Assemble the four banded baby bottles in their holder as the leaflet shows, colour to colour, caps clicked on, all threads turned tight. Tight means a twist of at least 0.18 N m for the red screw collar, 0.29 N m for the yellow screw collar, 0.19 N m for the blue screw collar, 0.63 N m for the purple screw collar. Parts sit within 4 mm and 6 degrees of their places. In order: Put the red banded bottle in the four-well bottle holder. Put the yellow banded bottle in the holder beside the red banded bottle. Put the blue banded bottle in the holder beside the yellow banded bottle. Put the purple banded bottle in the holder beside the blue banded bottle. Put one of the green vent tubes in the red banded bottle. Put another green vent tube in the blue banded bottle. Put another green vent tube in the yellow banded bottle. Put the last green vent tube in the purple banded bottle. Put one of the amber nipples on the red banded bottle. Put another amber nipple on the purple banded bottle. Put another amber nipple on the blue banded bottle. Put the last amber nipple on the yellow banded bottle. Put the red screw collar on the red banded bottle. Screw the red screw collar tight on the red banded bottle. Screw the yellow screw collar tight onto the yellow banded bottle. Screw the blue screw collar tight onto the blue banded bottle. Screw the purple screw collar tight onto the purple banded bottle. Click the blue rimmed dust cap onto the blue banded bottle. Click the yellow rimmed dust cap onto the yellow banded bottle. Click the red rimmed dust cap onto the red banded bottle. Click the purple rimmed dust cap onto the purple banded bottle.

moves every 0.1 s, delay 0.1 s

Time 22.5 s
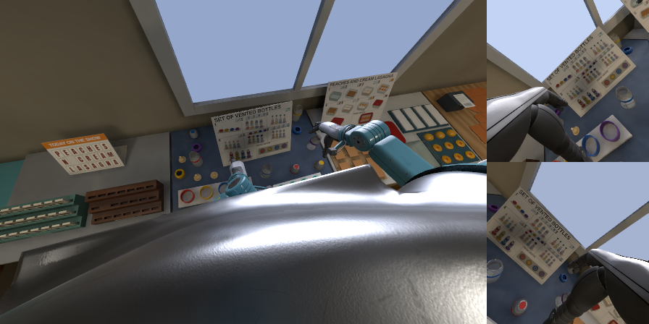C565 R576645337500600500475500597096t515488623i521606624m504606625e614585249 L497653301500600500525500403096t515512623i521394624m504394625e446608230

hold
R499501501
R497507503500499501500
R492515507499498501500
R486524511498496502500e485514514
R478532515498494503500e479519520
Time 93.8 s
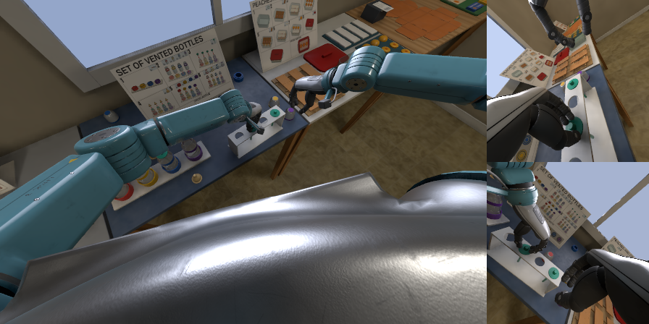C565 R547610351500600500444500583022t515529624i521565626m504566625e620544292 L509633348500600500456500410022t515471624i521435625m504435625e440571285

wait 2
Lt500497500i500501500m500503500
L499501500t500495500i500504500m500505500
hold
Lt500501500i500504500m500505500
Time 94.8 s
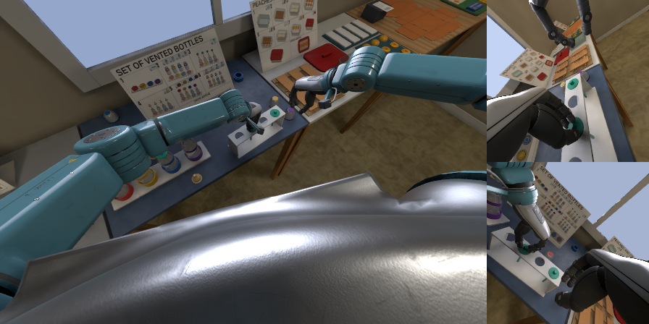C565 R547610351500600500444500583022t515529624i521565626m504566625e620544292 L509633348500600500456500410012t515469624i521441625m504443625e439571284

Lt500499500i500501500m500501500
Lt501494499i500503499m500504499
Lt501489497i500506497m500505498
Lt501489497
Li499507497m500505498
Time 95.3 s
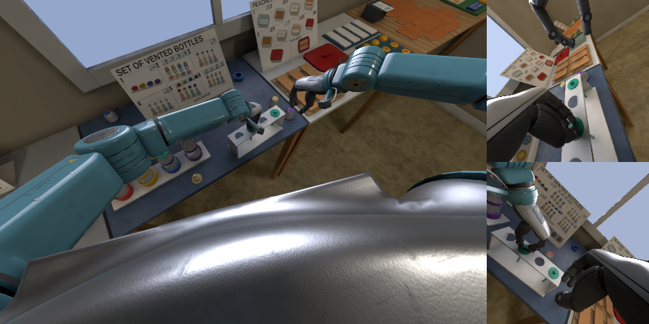C565 R547610351500600500444500583022t515529624i521565626m504566625e620544292 L509633348500600500456500410006t516465623i522444625m504444625e439571284

Li499506498
R499501501 L500498500
R492505509 L499483500
R484511518 L500466500t500494498i500505499m501504499
R477517525500501500500 L500450501t500495499i500503499m501503499e489474512
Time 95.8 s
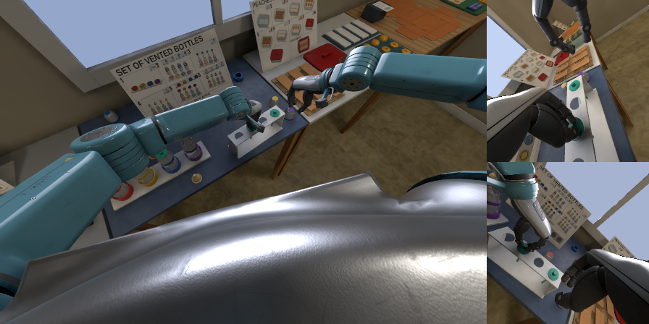C565 R545611354500600500444500583022t515529624i521565626m504566625e618545293 L509628348500600500456500410006t516465623i521444625m503444625e438570285

R474521528 L498443499e486464515
R477523526 L490449491e478469510
R482523520 L480463482t500492498i499504499
R488521512 L467478471t501491497i499505498m500504498
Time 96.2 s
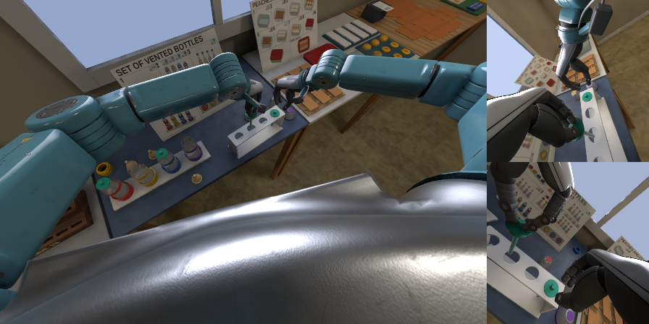C565 R535621365500600500444500583022t515529624i521565626m504566625e607552303 L506607346500600500456500410007t515466624i521444625m504444625e432559289

R494518506 L457490462
R498511502500501500500 L452497457
L452499457
R500500500 L452500458
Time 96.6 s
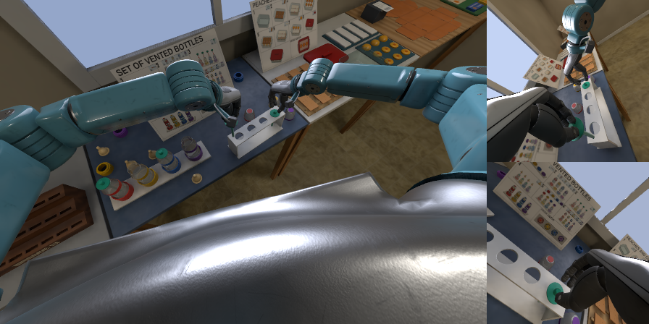C565 R533627367500600500445501583022t515529624i521565626m504566625e602556306 L488603330501600501456501410006t516465624i521444624m504444625e411558284

L451500460
L448500463
L444500468
L441501474
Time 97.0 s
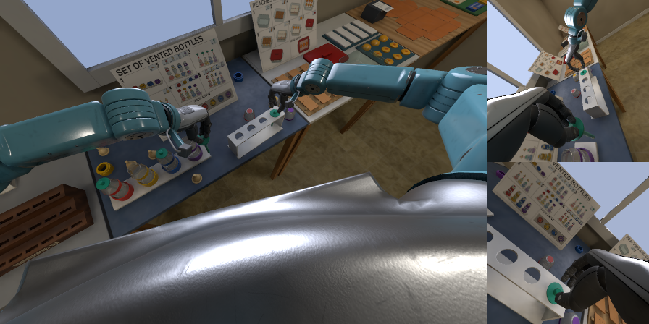C565 R533627367500600500445500583022t515529624i521565626m504566625e602556306 L467602314501600501456501410006t516465624i521444624m504444625e390558268

L440501480
L438501486
L437501490t499495498i500503499m500503499
L437500492t499494498
